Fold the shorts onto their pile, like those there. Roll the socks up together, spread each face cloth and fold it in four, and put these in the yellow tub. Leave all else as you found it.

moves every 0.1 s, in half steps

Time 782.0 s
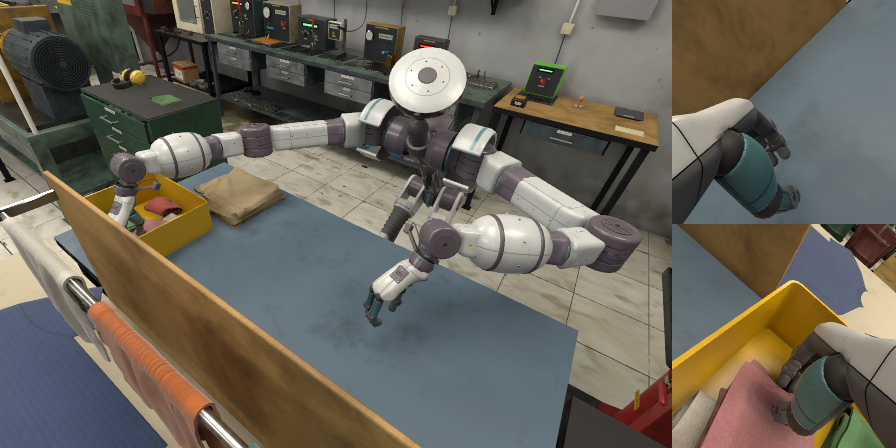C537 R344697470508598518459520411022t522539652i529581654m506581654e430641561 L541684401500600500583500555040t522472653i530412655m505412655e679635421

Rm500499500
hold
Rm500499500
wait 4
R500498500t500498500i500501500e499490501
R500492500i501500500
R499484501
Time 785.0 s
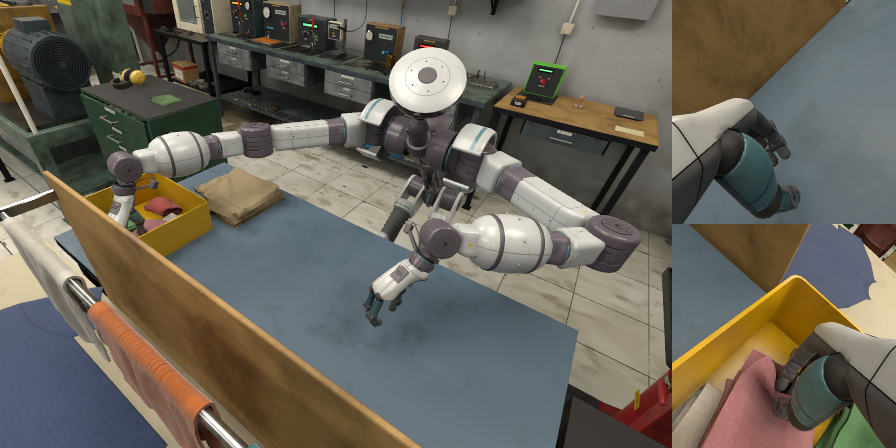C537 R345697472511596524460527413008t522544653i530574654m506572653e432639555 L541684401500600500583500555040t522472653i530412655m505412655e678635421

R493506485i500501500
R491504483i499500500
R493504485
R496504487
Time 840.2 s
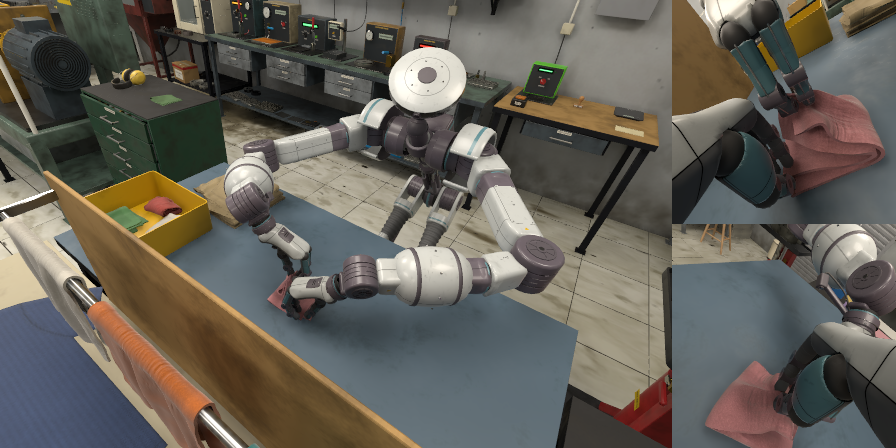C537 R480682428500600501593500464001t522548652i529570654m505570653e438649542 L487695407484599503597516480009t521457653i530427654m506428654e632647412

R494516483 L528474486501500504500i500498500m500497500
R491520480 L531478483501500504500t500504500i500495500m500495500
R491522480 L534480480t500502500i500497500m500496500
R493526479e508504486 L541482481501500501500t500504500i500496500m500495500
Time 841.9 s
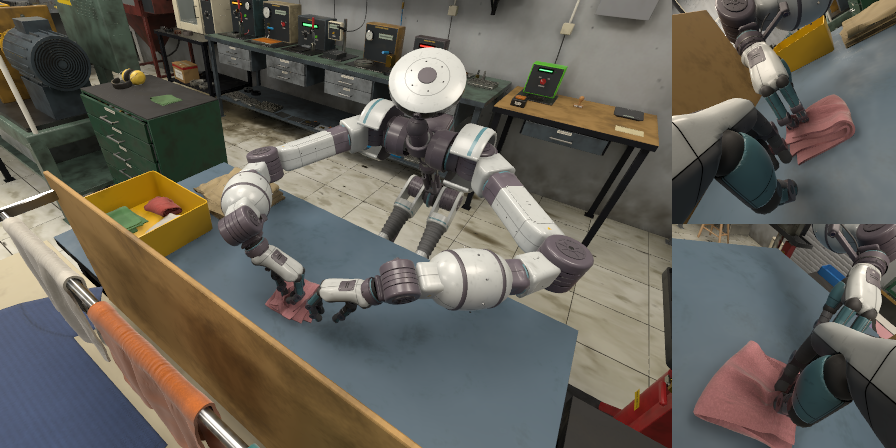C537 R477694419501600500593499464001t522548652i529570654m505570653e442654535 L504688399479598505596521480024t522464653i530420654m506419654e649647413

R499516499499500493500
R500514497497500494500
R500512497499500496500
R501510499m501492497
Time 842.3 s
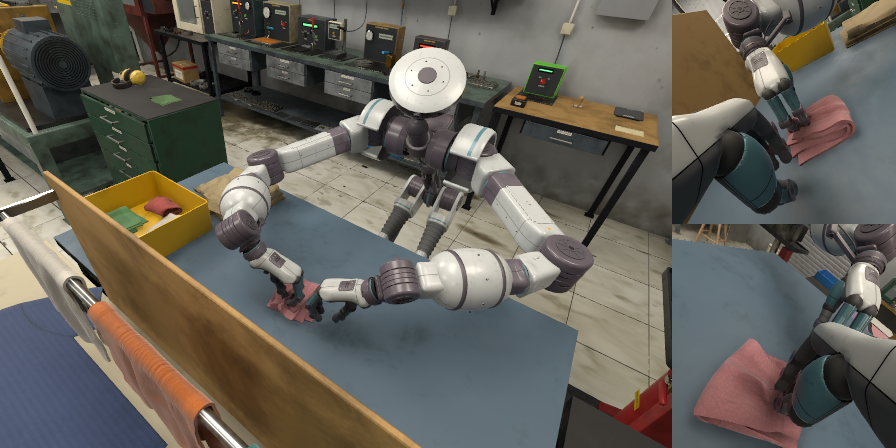C537 R477696419505600498593495464001t522549652i529570654m505570653e443657536 L504688399479598505596521480024t522464653i530420654m506419654e649647413

R501506499t502519493i500486495m501494498
R503506497501500504500t501506498i500495498m501499499
R504506499t500494500i500503500m500504500
R506504497503500506500t499495501i500502501m500502501
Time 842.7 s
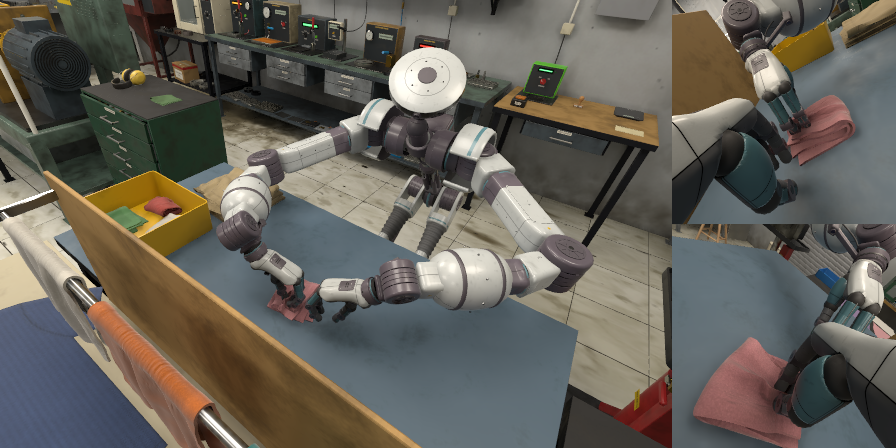C537 R477697419504600499593496464004t522547652i529571654m506571654e443656535 L504687399479598505596521480024t522464653i530420654m506419654e649647413

R504504499t499492501i500505500m500505501
R504504499i501504500
R504506499501500501500t499490501i501508500m500508501
Rt500494501i501505501m500505501
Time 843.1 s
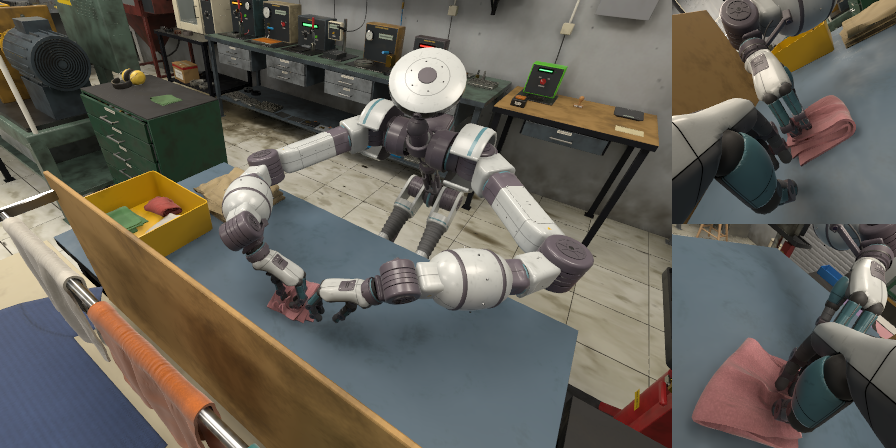C537 R478697419502600500593498463013t521541653i530575654m506575654e443656535 L504687399479598505596521480024t522464653i530420654m506419654e649647413

R504504499t500491500i500507500m500507500
R504504499i500505500m500505500
R504504499t500490500i500508500m500508500
R504504499501500501500m500507501
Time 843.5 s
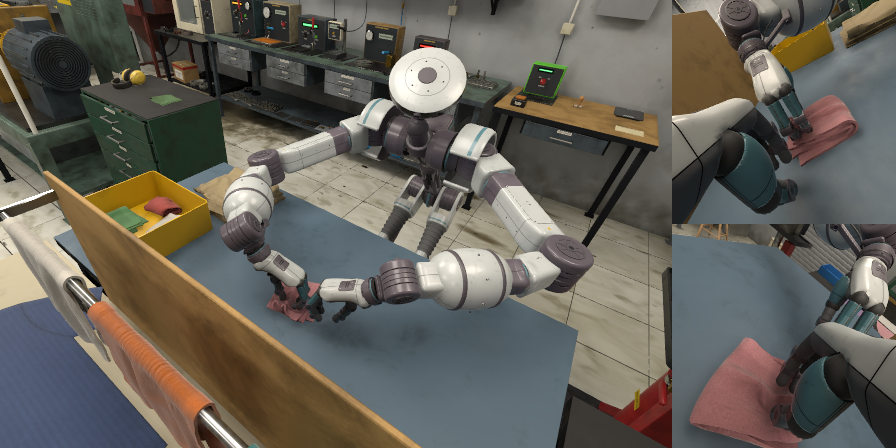C537 R478697418502600500593499463027t521535653i530582654m506581654e443656534 L504688399479598505596521480024t522464653i530420654m506419654e649647413

Rt500490500i499508500m500509500
R504502499t500490500i499507500m500508500
Rt500490500i499508500m500508500
R504502499t501490500i500508500m500507501
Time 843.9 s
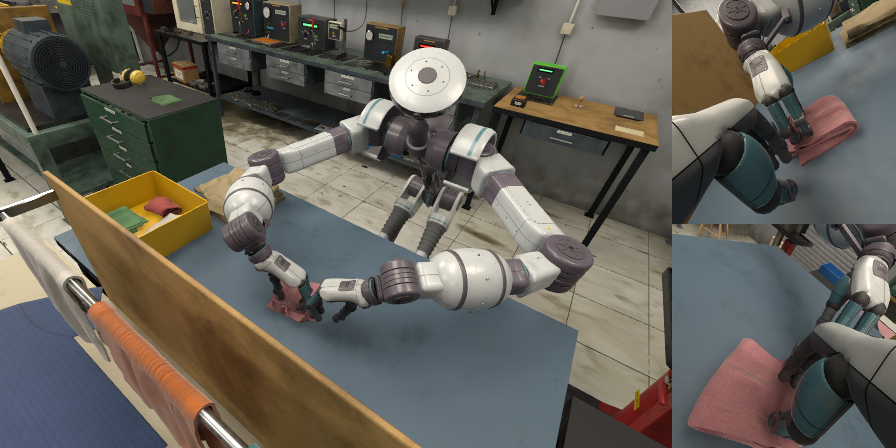C537 R479697418501600500593499463045t521525652i529591654m506591654e444655534 L504688399479598505596521480024t522464653i530420654m506419654e649647413

Rt501496501i500505501
R504504499t501506500i500497500m500499500
Rt501513499i500492499m500495499
R504504499t501514499i500491499
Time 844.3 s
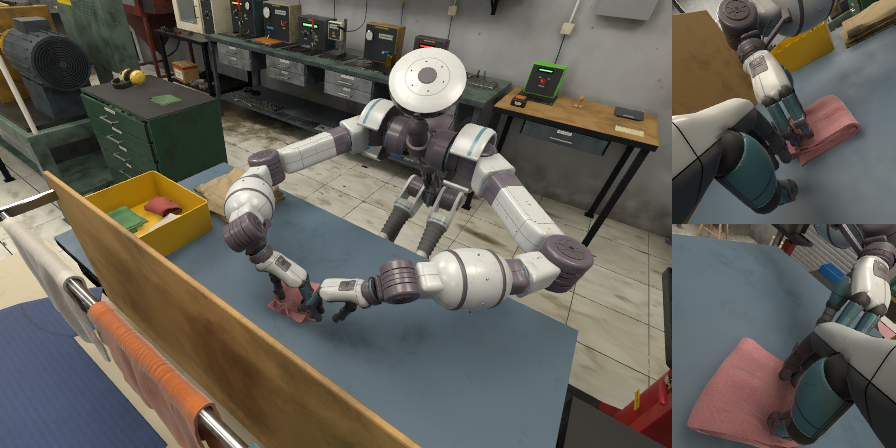C537 R479697418501600500593499463043t522528652i529591654m506592654e444656533 L504687399479598505596521480024t522464653i530420654m506419654e649647413

Rt500506499i500496499m500498500
R504502499t499494501i500503501m500502501
Rt499488501i500507501m500504501
Rt499488501i500507501m500505501
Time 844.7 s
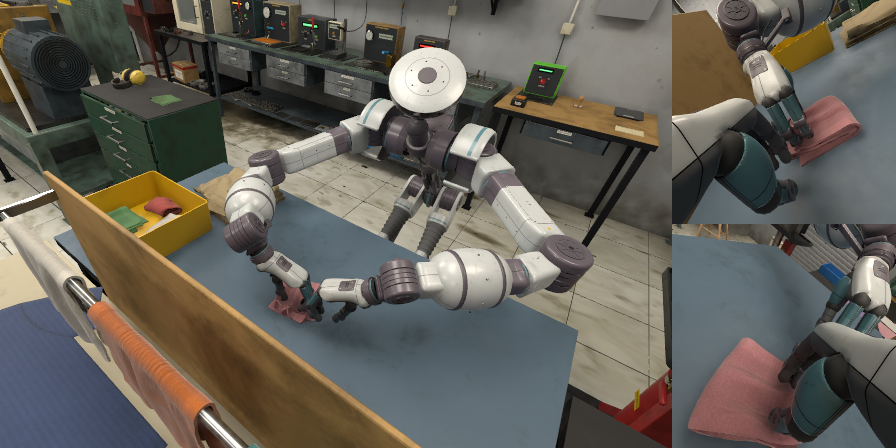C537 R480697417501600500593499463042t521528653i529590654m506591654e444656533 L504688399479598505596521480024t522464653i530420654m506419654e649647413

R500498500t500491501i500506501
R500492500t500493501m500503501
R500486500i501503500e497488503
R500482500499500499500e496486501
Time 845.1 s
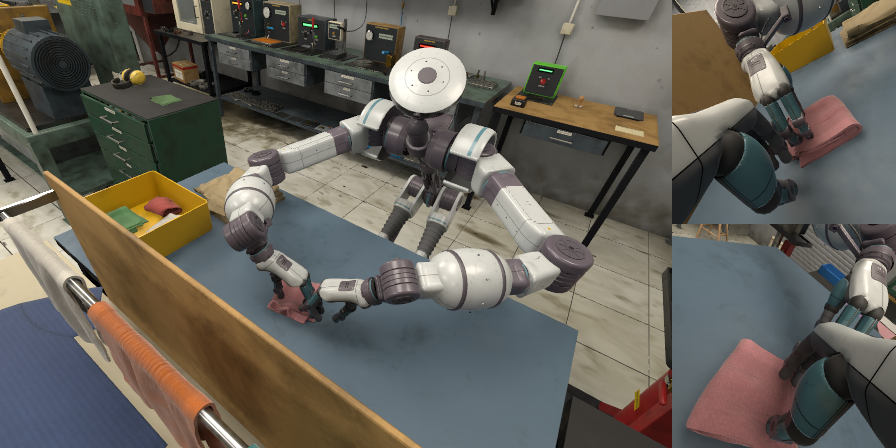C537 R480696417501600500593499463055t521520654i530595655m506595655e444655533 L504688399479598505596521480024t522464653i530420654m506419654e649647413

R499476501i500500499m500499500
R499474501t500502500i500499500
R500476500t500503499i500498500
R500480500i500499500
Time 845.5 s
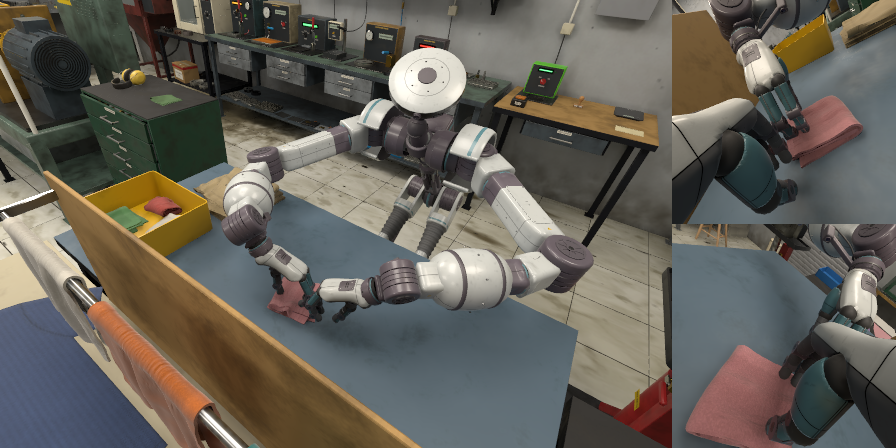C537 R480691418501600500593499463054t521520653i530595655m506595655e443652533 L504687399479598505596521480024t522464653i530420654m506419654e649647413

R500482500500504500500t500503500i500499500m500498500 L500500500
R499482501500508500500t501506500i500497500m500497499
R499482504500516500500t501500500i500499500m500499499
R497482506500520500500t500499500
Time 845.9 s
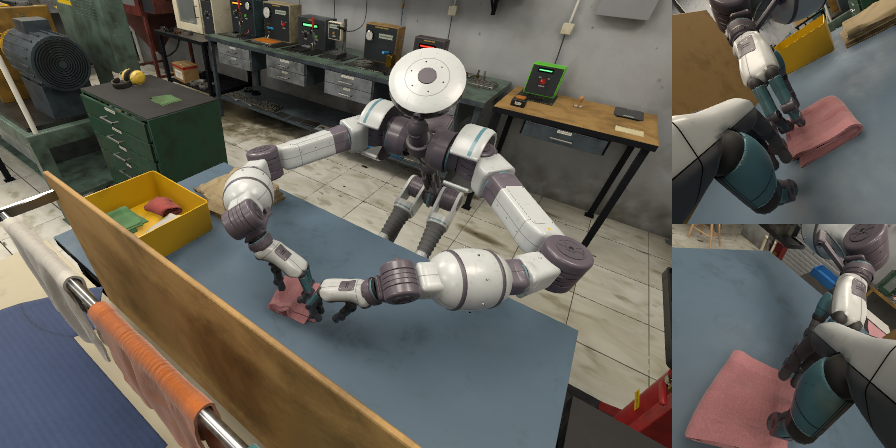C537 R480688418501600500592499460048t522525653i530593655m506592654e442651535 L504687399479598505596521480024t522464653i530420654m506419654e649647413

R496484507500526500500m500501500
R494486509500530500500e480486534
R494488509500534500500t500501500i500499500
R496486510500536500500
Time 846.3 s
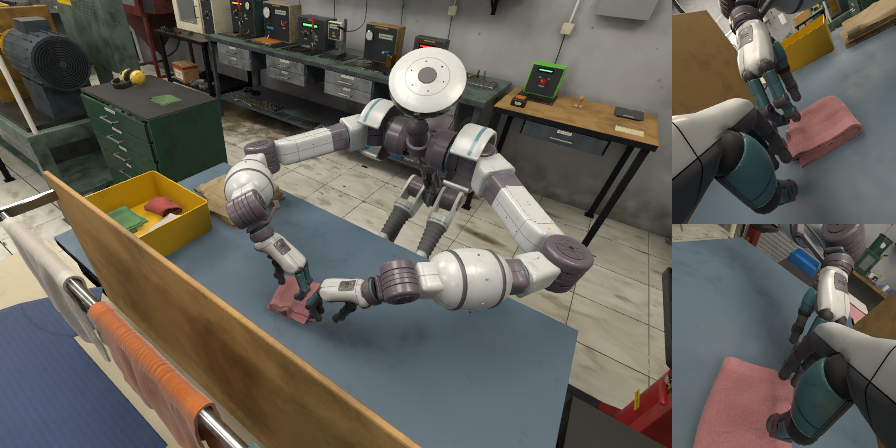C537 R479684419501600500580499441050t522523653i530593655m506593654e439648541 L504687399479598505596521480024t522464653i530420654m506419654e649647413

R496490510500536500500
R494492509501532501500m500499500
R497496506501524501500
R499496504500516500500
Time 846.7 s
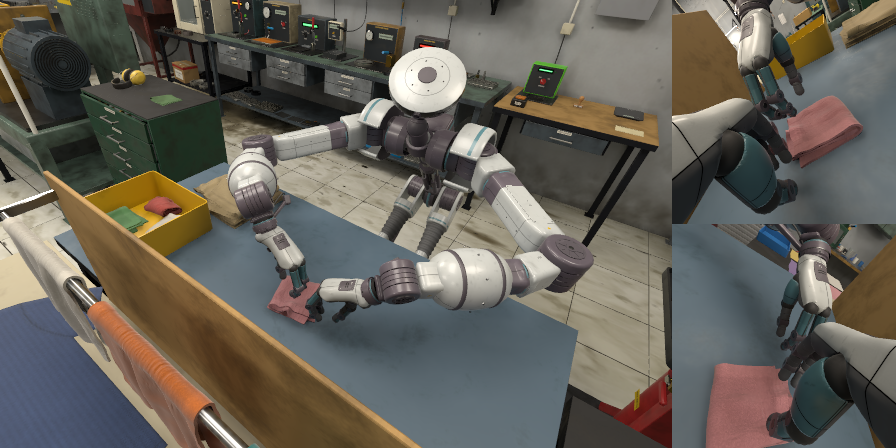C537 R478683421500600501567501425049t522523653i530592655m506592654e436646547 L504687399479598505596521480024t522464653i530420654m506419654e649647413

hold
hold
hold
R500500500500508500500
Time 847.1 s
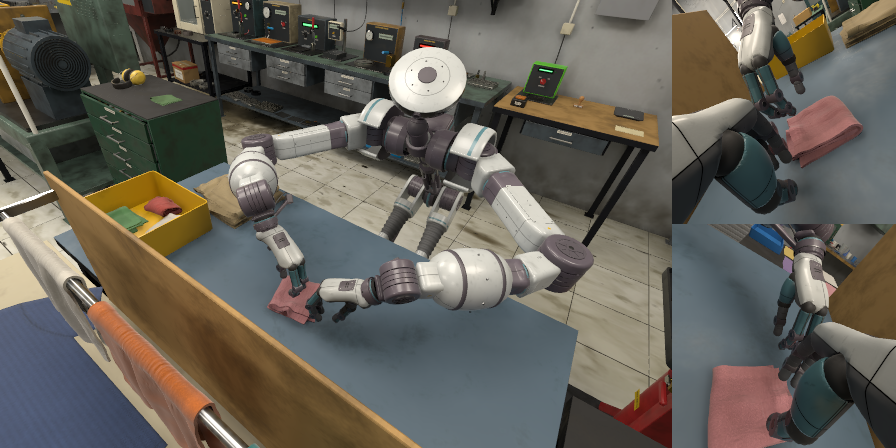C537 R478682421500600501563500422048t522523653i530592655m506592654e435646548 L504687399479598505596521480024t522464653i530420654m506419654e649647413

R500500500500518500500e493488513
R501500499499528501500
R503502500499532501500m500501500
R503504500499538499500m500500501
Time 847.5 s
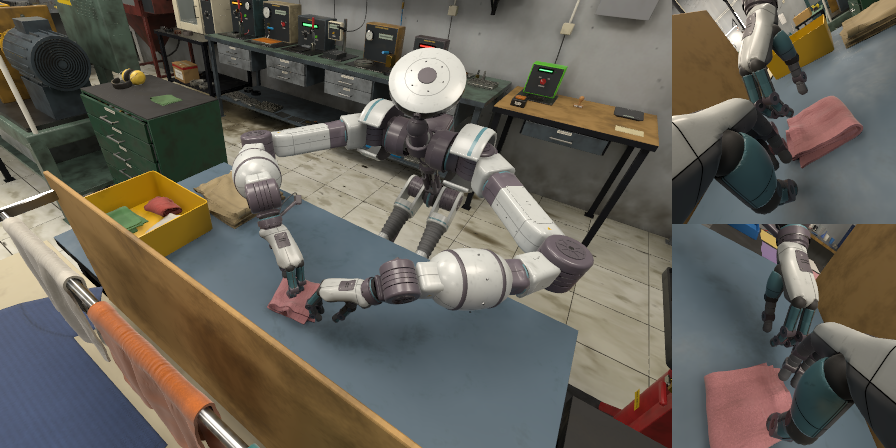C537 R478683421500600500549500413049t522523653i530592655m506592654e434644551 L504687399479598505596521480024t522464653i530420654m506419654e649647413

R503504500499540499500
R503506500497540500500
R504504499499540501500e496484510
R503506500499538501500t500501500i500499500
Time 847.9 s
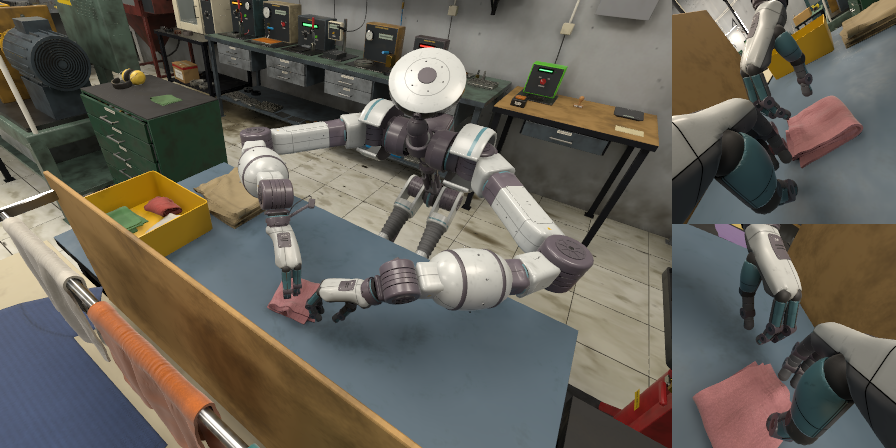C537 R479684421500600499519499402048t522524653i530592655m506592655e433642554 L504687399479598505596521480024t522464653i530420654m506419654e649647413

R503506500499538501500
R503510500500536500500
R504508499500534500500m500499500
R504508499500530500500e503492491
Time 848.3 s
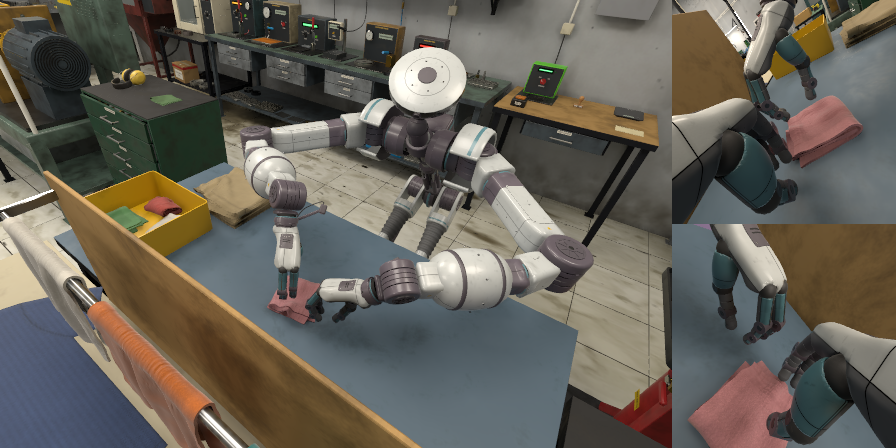C537 R479685421500600499494499400047t522524653i530591654m506592655e433641553 L504688399479598505596521480024t522464653i530420654m506419654e649647413

R503508500499528501500
R503508500499526501500
R503512500500524500500t500501500i500499500
R501510499500520500500
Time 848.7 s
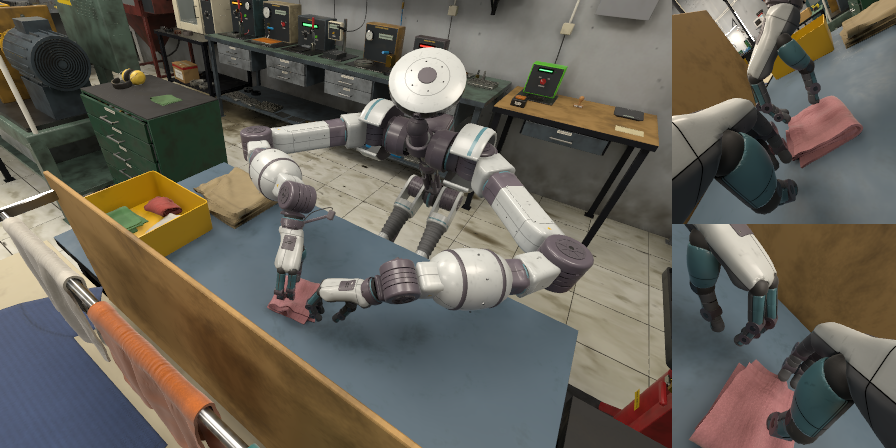C537 R480687421500600498477498403046t522525653i530591654m506591655e434641552 L504687399479598505596521480024t522464653i530420654m506419654e649647413

R500510500500518500500
R500510500499516501500
R501510499499514501500m500499500
R501510499500510500500
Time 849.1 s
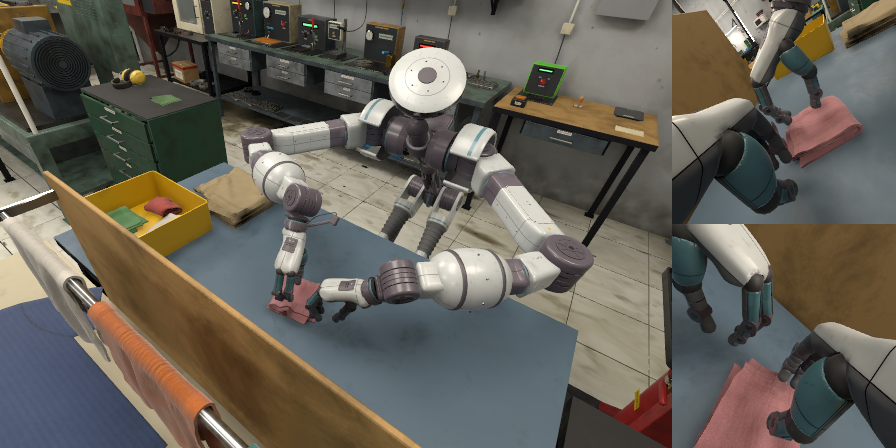C537 R480689420499600498466498406045t522525653i530590654m506591655e434642550 L504687399479598505596521480024t522464653i530420654m506419654e649647413

R503512500500508500500
R500512500
R500512500501502501500t499501500
R500512500e500500500
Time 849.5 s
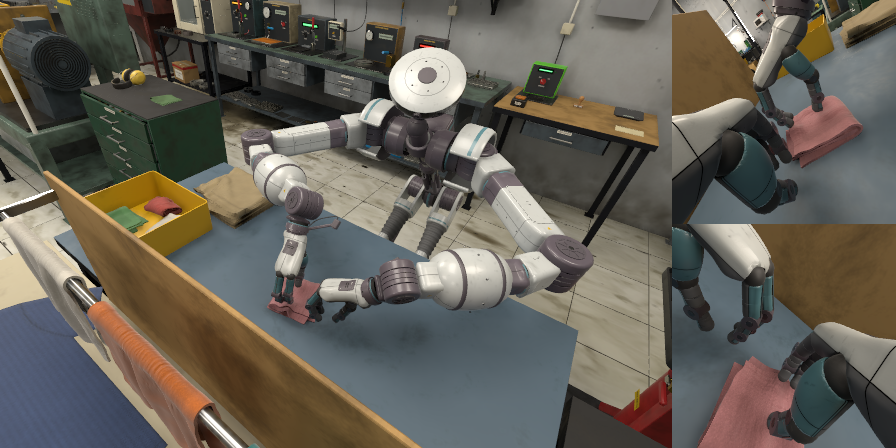C537 R480691420499600498464498407045t521525653i530590654m506590655e435643549 L504687399479598505596521480024t522464653i530420654m506419654e649647413

R500514500e500498500
R500514500
R500516500i500499500
R500518500
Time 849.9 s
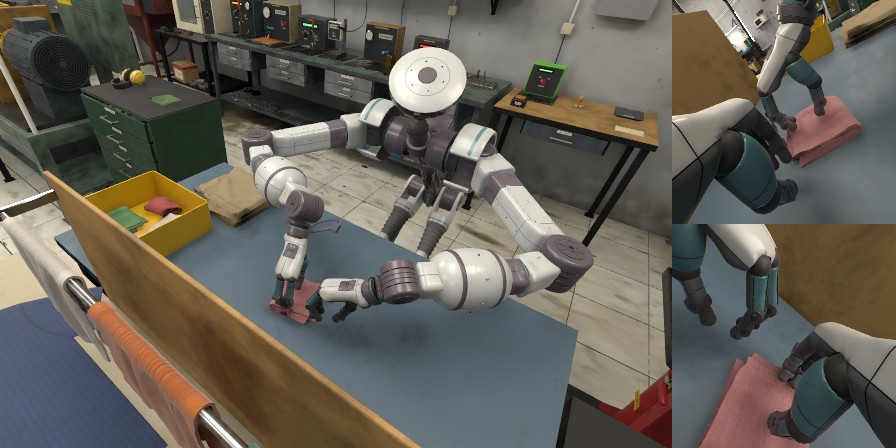C537 R480694420499600498464498407044t521526653i530590654m506590655e435643549 L504687399479598505596521480024t522464653i530420654m506419654e649647413

R500518500
R499518499
R499518499m500499500
R499518499t500501500
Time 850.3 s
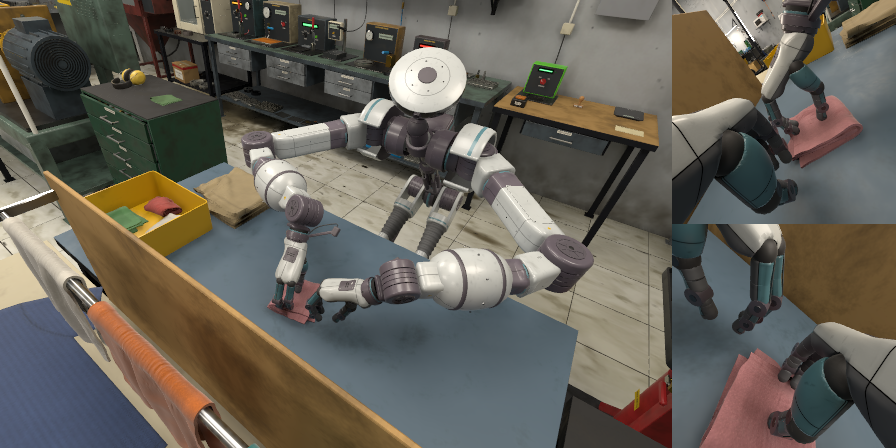C537 R480697420499600498464498407044t521526653i530589654m506590655e435645549 L504687399479598505596521480024t522464653i530420654m506419654e649647413

R500518500501500499500
R500518500
R500518500t500502500i500499500m500498500
R500518500t501504500
Rt501511498i500494499m500496499
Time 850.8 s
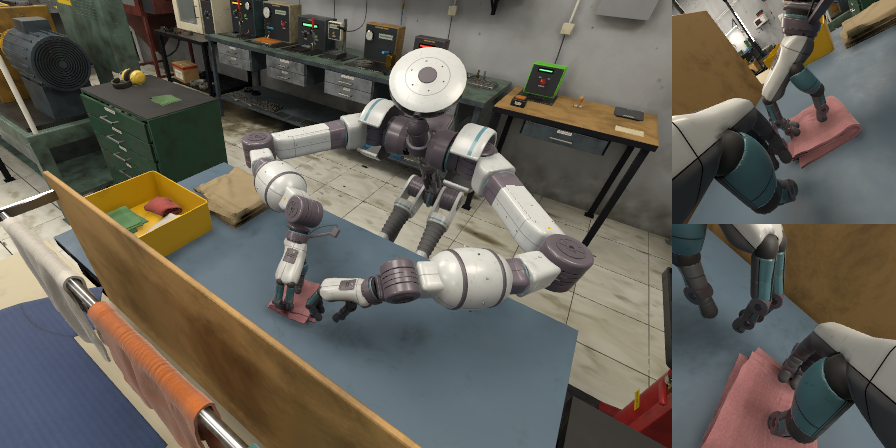C537 R480698420499600498464498407042t521526653i530589654m506589654e435646549 L504687399479598505596521480024t522464653i530420654m506419654e649647413

Rt502521496i500488498m500493498
R499518501t503527493i500483496m500491498
R499518501t503524493i500484496m500492498
Ri499488497m500493499
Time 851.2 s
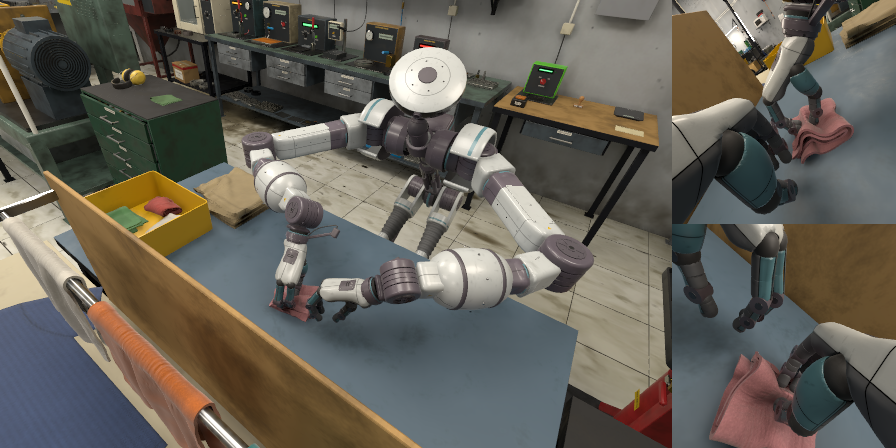C537 R480698420499600498464498407014t521545650i530578652m506581652e435647549 L504687399479598505596521480024t522464653i530420654m506419654e649647413

Rt502511497
Rt502511497m500495500
Ri500491498m500495500
Ri500490498
Rt502512497m500495499
Rt503515495i500488496m500493498
Rt503519494i500486496m500492498
Ri500485495
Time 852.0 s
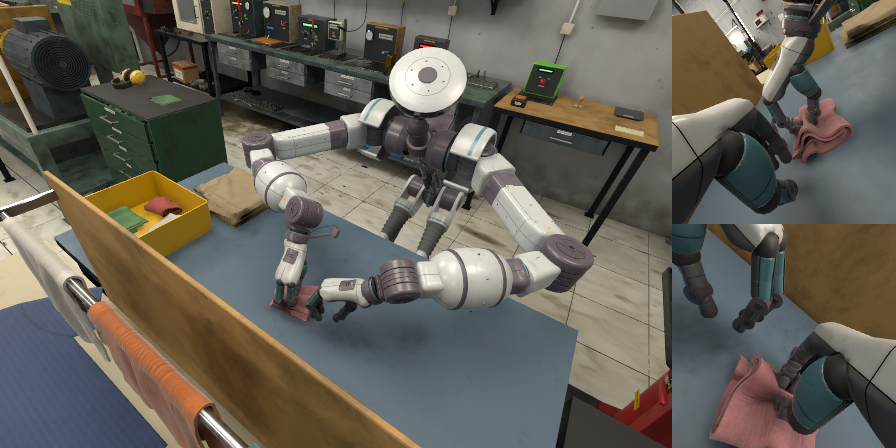C537 R480698420499600498464498407010t521546651i530576653m506577653e435647549 L504687399479598505596521480024t522464653i530420654m506419654e649647413

Rt503519493m501492498
Rt503520493i499484495m501492498
hold
Rt503521492m500492497
Ri500484494m500491497
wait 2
Rt503522492i499484494
R500514503
R500508503
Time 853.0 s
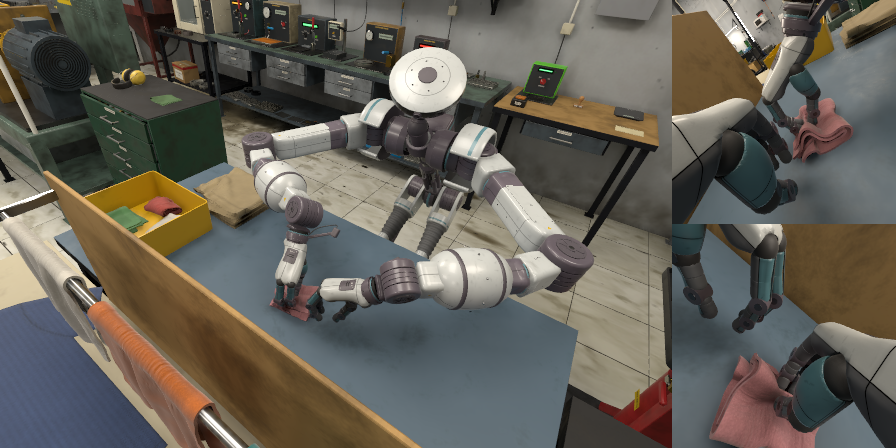C537 R480698420499600498464498407008t521546651i530575654m506575653e435646549 L504687399479598505596521480024t522464653i530420654m506419654e649647413

R501502504i499483494
R501496504m500491497
R501488504503500500500e500484497
R501482504t504523491i500483494m501491497
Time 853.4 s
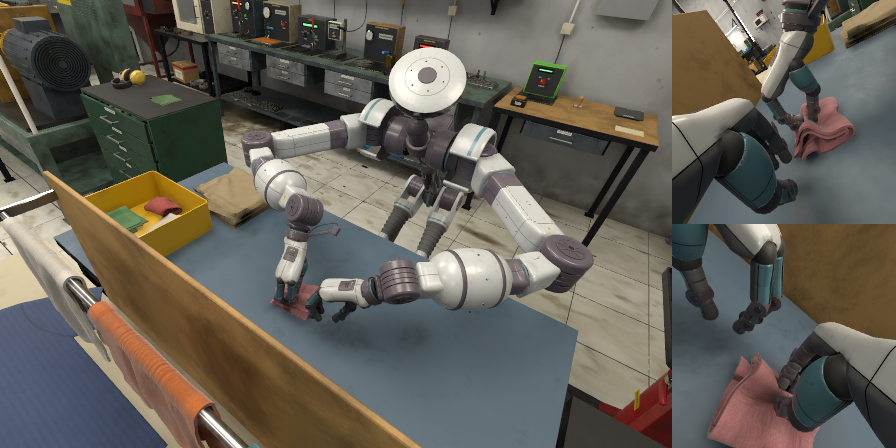C537 R480696421499600499464499407007t521546651i529574654m505574653e435645549 L504687399479598505596521480024t522464653i530420654m506419654e649647413

R501476504i500483494
R501476504501500499500
R501476504i500483493
R500478503m500491496
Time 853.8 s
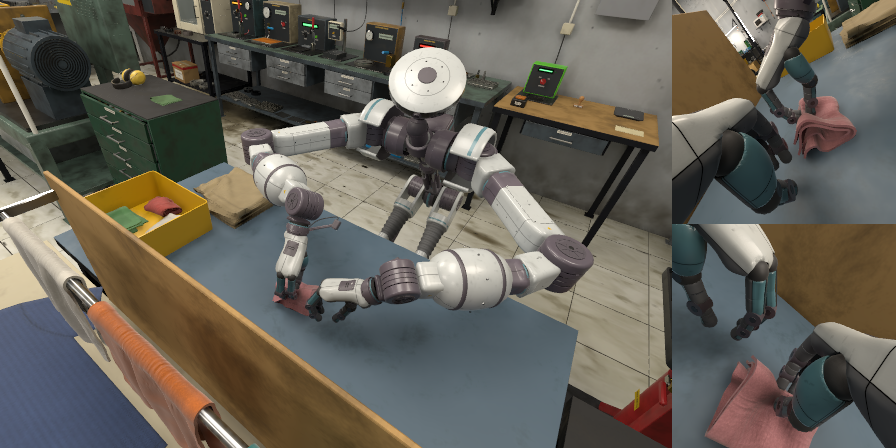C537 R480692422500600500464500407007t521546651i530573654m506574654e435643549 L504687399479598505596521480024t522464653i530420654m506419654e649647413

R500480503
R501482501t503524491i499483494
R501486501
R501490501
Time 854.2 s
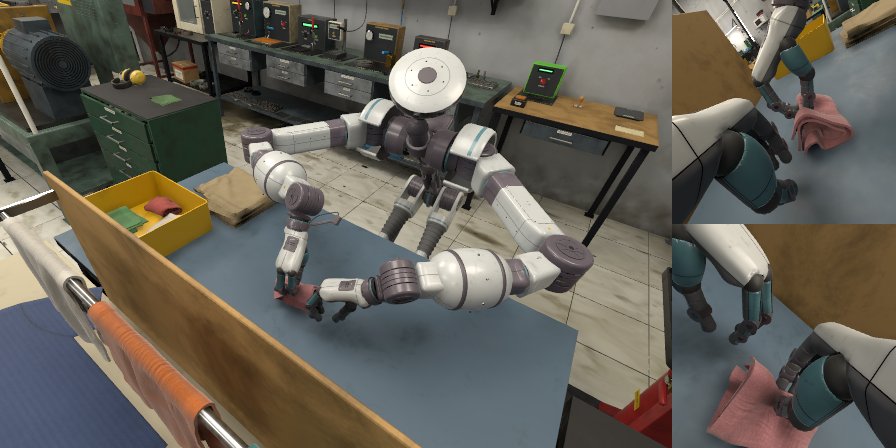C537 R481688422500600500464500407007t521546652i530573654m506574654e434641549 L504687399479598505596521480024t522464653i530420654m506419654e649647413

Ri499482493m501490496
hold
Ri500482493
Rt504525490
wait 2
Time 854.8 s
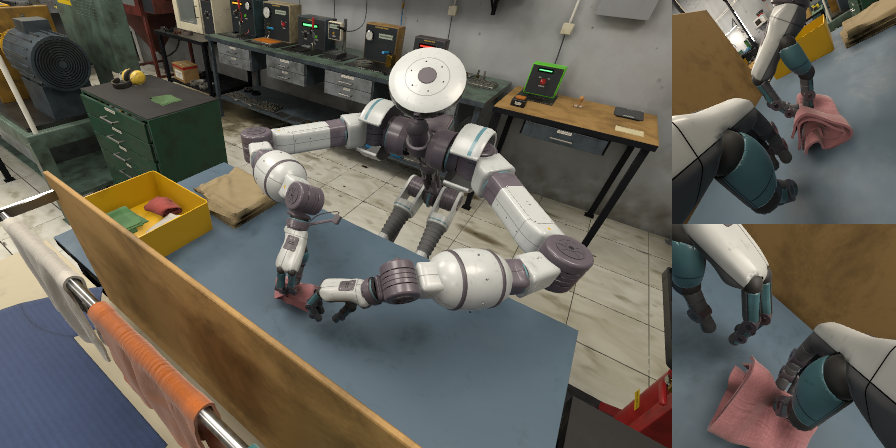C537 R481688422500600500464500407007t521546652i530573654m506573654e434641549 L504687399479598505596521480024t522464653i530420654m506419654e649647413

R500492500499502501500
R499484501496502501500
R499472504492502503500e496486510
R496468507490502504500e493484516
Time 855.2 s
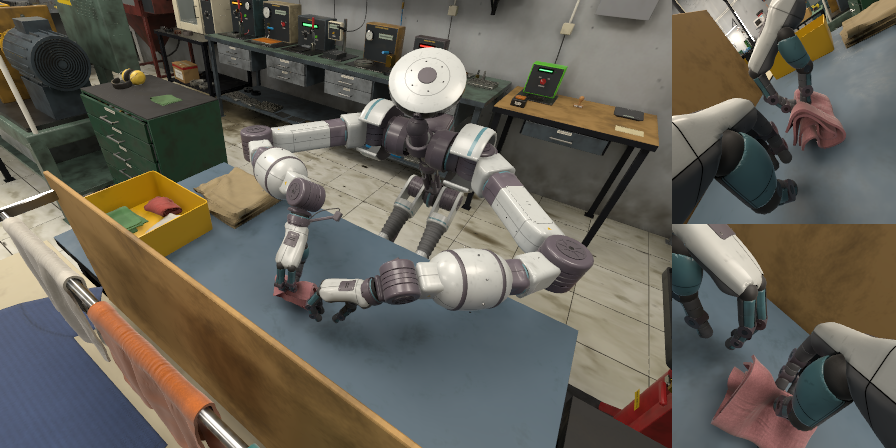C537 R480684422498600496463496407007t521546652i530573654m506573654e434640550 L504688399479598505596521480024t522464653i530420654m506419654e649647413

R496462507486504506500e492486520
R496460507486504506500
R496462507489504506500m500490496
R497468506490504504500
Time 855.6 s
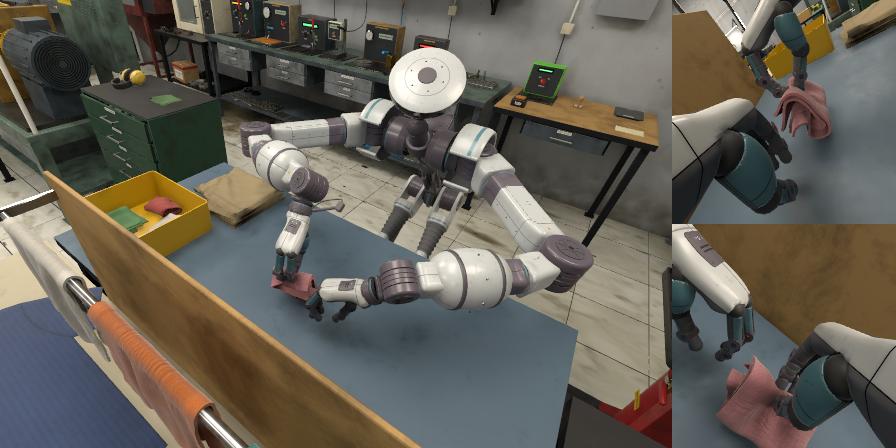C537 R479676423494599488460487409007t521547652i530573654m506573654e433637554 L504687399479598505596521480024t522464653i530420654m506419654e649647413

R499478504492504503500
R500486503494502503500
R499492501
hold
